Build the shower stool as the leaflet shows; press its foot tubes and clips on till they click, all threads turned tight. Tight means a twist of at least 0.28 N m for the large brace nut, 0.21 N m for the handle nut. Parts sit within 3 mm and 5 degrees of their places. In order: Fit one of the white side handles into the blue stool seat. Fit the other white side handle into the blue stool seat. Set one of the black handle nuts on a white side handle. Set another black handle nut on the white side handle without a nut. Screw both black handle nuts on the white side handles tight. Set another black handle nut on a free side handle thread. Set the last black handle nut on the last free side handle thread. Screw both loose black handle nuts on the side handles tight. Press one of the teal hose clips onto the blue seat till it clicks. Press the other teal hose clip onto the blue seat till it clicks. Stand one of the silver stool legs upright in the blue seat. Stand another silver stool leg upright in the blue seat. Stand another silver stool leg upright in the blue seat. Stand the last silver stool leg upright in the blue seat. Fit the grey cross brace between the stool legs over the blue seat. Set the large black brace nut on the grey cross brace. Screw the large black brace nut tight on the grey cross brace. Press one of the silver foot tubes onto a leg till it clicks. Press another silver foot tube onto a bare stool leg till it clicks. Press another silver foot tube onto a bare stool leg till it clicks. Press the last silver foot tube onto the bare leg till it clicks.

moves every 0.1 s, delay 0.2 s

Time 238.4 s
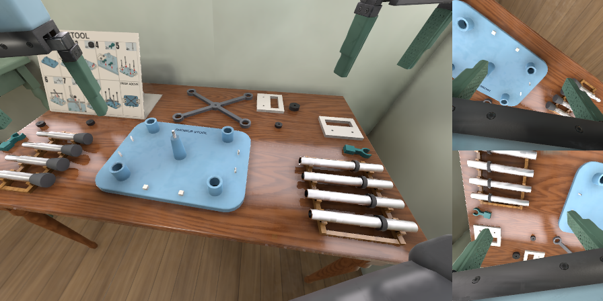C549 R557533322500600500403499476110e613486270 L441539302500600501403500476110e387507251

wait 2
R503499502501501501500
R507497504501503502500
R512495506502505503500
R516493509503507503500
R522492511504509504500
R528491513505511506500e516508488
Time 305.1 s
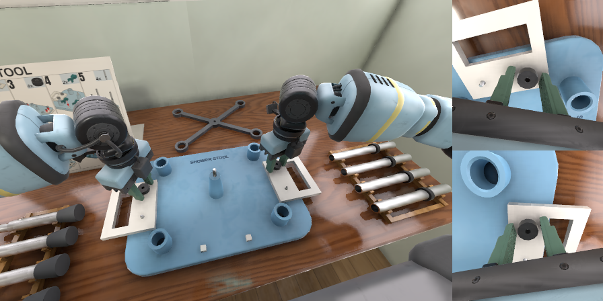C549 R534603329500600500574500567036e607549303 L447603310500600500501500600036e387549262

R500500500500490500464 L500500500500490500464
R500500500500522500500 L500500500500522499500
R500500500500547500500e500500500 L500500500500546499500
R500500500501558500500 L500500500500558500500
R500500500501560500500 L500500500500560500500
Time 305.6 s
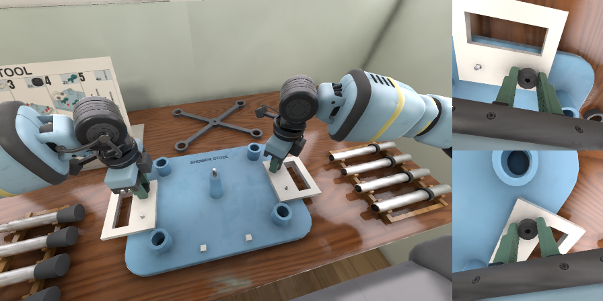C549 R534603328500600500576500565027e607549303 L447603310500600500503500600027e387549262

R500500500501560500500e500501500 L500500500500560499500e499496500
R500500500501560500500 L500500500500560499500
R500500500501560500500 L500500500500561499500
R500500500501560500500e500501500 L500500500500560499500
R500500500501561500500 L501500500500560499500
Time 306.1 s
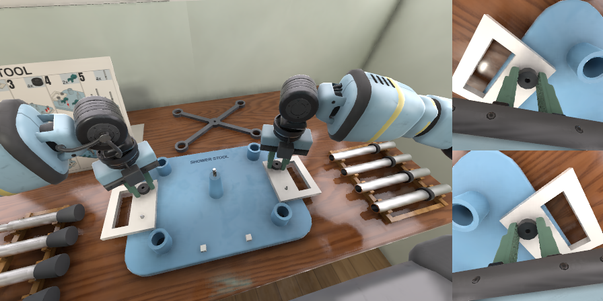C549 R534603328500600500592500462026e607550303 L447603310499600500591501542027e387548262

R500500500501560500500 L501500500500560499500e500496500
R499500500501560500500 L501500500500560498500
R499500500501560500500 L501500500499560498500
R499500500501560500500e500501500 L501500500499560499500
R499500500502560501500 L501500500499561498500
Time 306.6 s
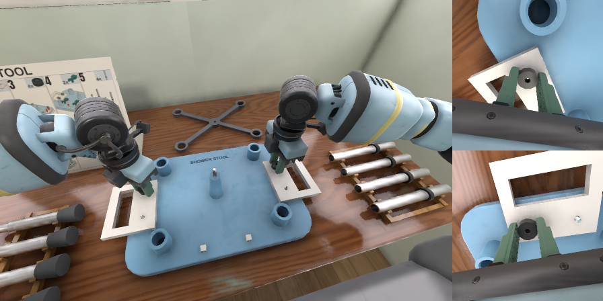C549 R534604328501600499507499400026e607552303 L447604310499600500578501438027e387547262

R499500500502560501500 L501500500499561498500e498497499
R499500500502560500500e500501500 L501500500499560499500
R499500500501560500500 L501500500499560499500
R499500501501560500500 L501500500499560499500
R500500501502560500500e500502500 L501500500499560499500
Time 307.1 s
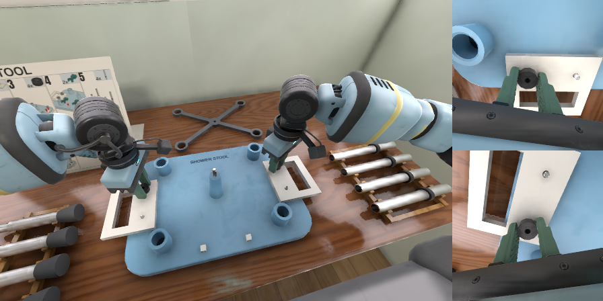C549 R534604328500600499414500450026e607553302 L447604310499600501479500402027e387546262

R500500501502560500500 L501500500499560499500
R500500500501560500500 L501500500499560499500
R500500500501561500500e499501500 L501500500499561499500e500497500
R500500500501560500500 L501500500499560499500
R500500500501560500500 L500500500500560499500
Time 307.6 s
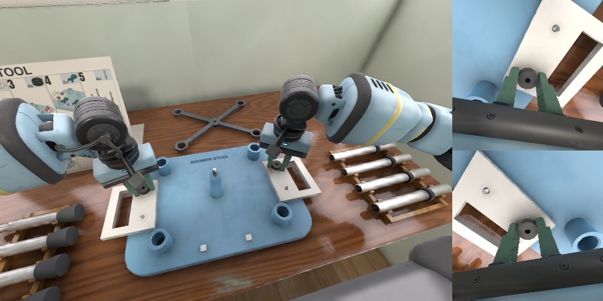C549 R534604328500600500416500555026e607554302 L447604310500600500403500475027e387545262

R500500500501561500500e500502500 L500500500500560499500
R500500500501556500500 L500500500500556499500
R500500500501536500500 L500500500500536499500
L500500500499514499500
hold
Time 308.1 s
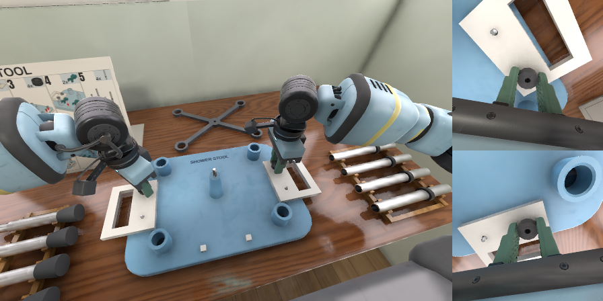C549 R534603328500600499497501600026e607555302 L447603310499600500424499565027e387545262

hold
R500500500501500500510 L500500500500499499510
R500499500501495500500 L500500500500495499500e500497500
R500499500500475500500 L500500500499475499500
R500500501500453500500 L501499500499453500500
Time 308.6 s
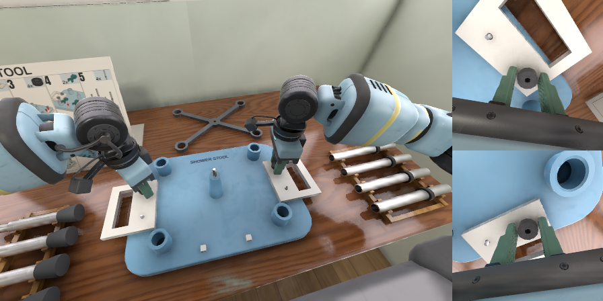C549 R534603328500600500496500600036e607555302 L447604310500600500424499565037e387545262

R500500501499442500500e502496500 L501500499500442500500
R500500500499440500500 L500500499500440501500
R500500500499441500500 L499500500500440501500e500499500
R500500500499440500500 L500500501500440500500
R500500500500440500500e501496500 L500500500500440500500
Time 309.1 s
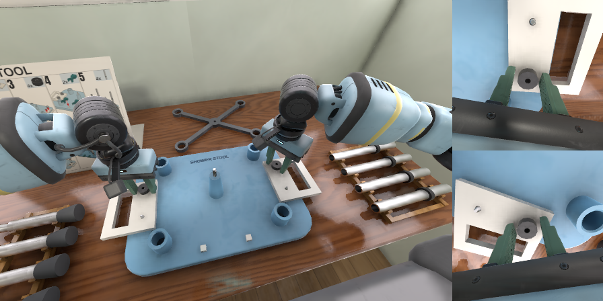C549 R534603328500600500415500552036e607554302 L447603310500600500404500472037e387545263

R500500500500440500500 L500500499499440500500
R500500500499440499500 L500500500500440501500
R500500500499440499500e500496501 L500500500500440501500e500499500
R500500500499440500500 L500500500500440500500
R500500500499440500500 L500499500500440500500
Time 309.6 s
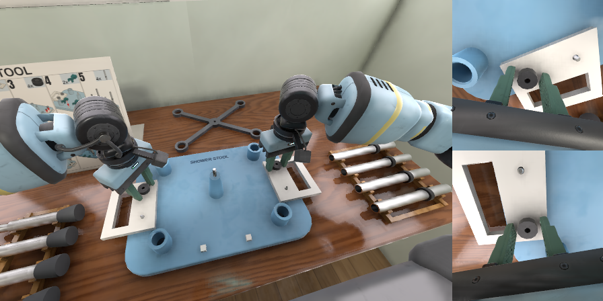C549 R534603328500600500415500447036e607552302 L447603310500600500482500402037e387546262

R500500500500441500500 L500500500500440501500
R500500500500440500500e500496500 L500500501500440501500
R500500500499440500500 L500500500500440501500
R500500500499440499500 L500500500500440500500e500499500
R500500500500440499500 L500501500500441500500
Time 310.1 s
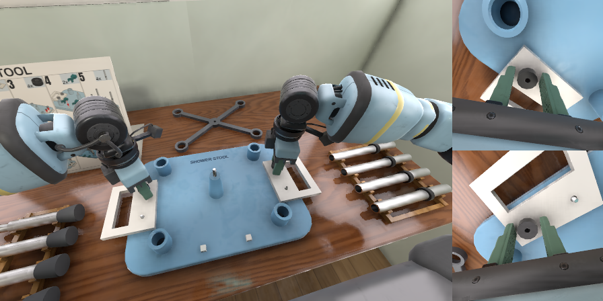C549 R534603329500600500509500400036e607551303 L447603310500600500580500440037e387547262

R500500500500440500500e501496500 L500500500500440501500
R500500500499440500500 L500500500499440501500
R500500500499440500500 L501500500500440500500
R500500500499441500500 L500500500500440500500
R500500500499441500500e500496500 L500500500500440501500e499500500
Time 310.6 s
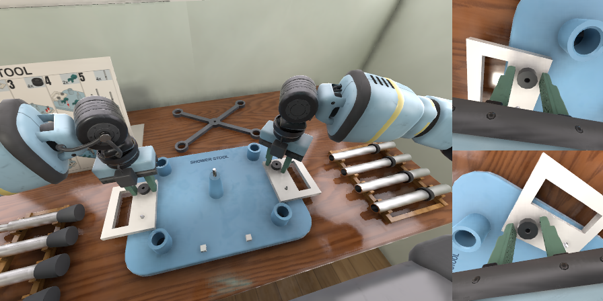C549 R534603328500600500593500464036e607550303 L447603310500600500590500544037e387548262

R500500500500440500500 L500500500499440501500
R500499500500440500500 L500500500499441501500
R500500500499440499500 L500500500500440501500
R500500500499444499500e500497500 L500500500500444501500e500500500
R500500500500464500500 L500500500500464500500
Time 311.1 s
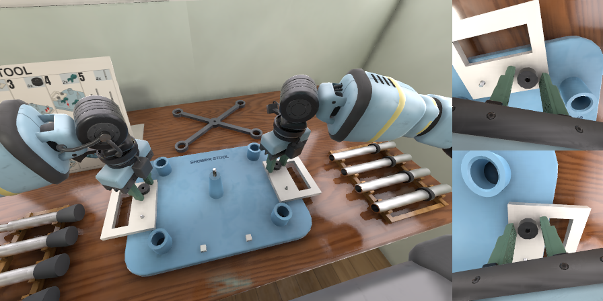C549 R534603328500600500574500567036e607549303 L447603310500600500501500600037e387549262

R500500500500490501464 L500500500500490500463
R500500500500522500500 L500500500500522500500
R500500500500547500500 L500500500500547499500
R500500500501558500500e500500500 L500500500500558499500
R500500500501560500500 L500500500500560499500
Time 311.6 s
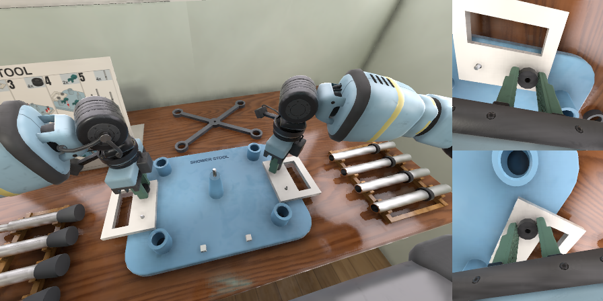C549 R534603328500600500576500565027e607550303 L447603310500600500503500600026e387549262

R500500500501560500500 L500500500500560499500e499495500
R500500500501560500500 L500500500501560499500
R500500500501560500500e500500500 L500500500501560499500
R500500500501560500500 L500500500500560499500
R500500500501560500500 L500500500500560499500
